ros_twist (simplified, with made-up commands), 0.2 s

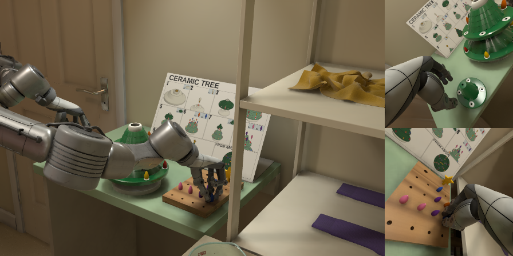R 751 -382 39, 11 -20 -97, 99 9 9, 5, tips 16 38 136, 26 57 137, 7 60 136, -11 44 71. L 515 46 109, 1 0 -100, -100 0 -1, 44, tips 14 -21 134, 25 -81 135, 7 -81 135, -11 -44 71. Base. Camera 86 -1229 655, 54 76 -36, 82 -57 2

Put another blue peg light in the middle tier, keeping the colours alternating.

right_twist: {linear: {x: 0.000, y: 0.000, z: 0.000}, angular: {x: 0.00, y: 0.00, z: 0.00}}
right_gripper: {position: 0.000}
right_thumb: {thumb_x: 0.005, thumb_y: 0.039, thumb_z: -0.010}
right_index: {index_x: -0.003, index_y: -0.019, index_z: -0.005}
right_middle: {middle_x: 0.000, middle_y: -0.010, middle_z: -0.011}
right_ring: {ring_x: 0.000, ring_y: 0.000, ring_z: -0.016}
left_twist: {linear: {x: 0.000, y: 0.000, z: 0.000}, angular: {x: 0.00, y: 0.00, z: 0.00}}
left_gripper: {position: 0.044}
left_thumb: {thumb_x: 0.000, thumb_y: 0.000, thumb_z: 0.000}
left_index: {index_x: 0.000, index_y: 0.000, index_z: 0.000}
left_middle: {middle_x: 0.000, middle_y: 0.000, middle_z: 0.000}
left_ring: {ring_x: 0.000, ring_y: 0.000, ring_z: 0.000}
cmd_vel: {linear: {x: 0.000, y: 0.000}, angular: {z: 0.00}}
